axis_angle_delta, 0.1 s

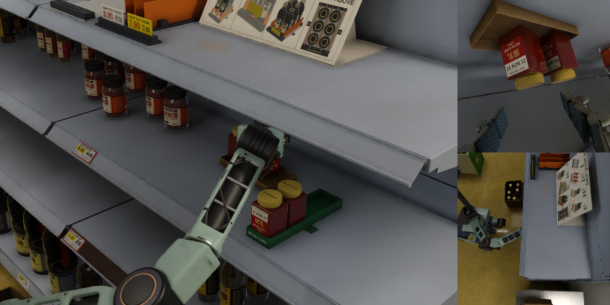R 742 61 146, 63 69 -36, -74 68 0, 74. Camera -69 -919 755, 52 72 -46, 81 -58 1

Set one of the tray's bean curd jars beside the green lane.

position: 1.8 1.1 -0.6; rotation: 0.28 -0.21 0.94 3.2; gripper: 7.7
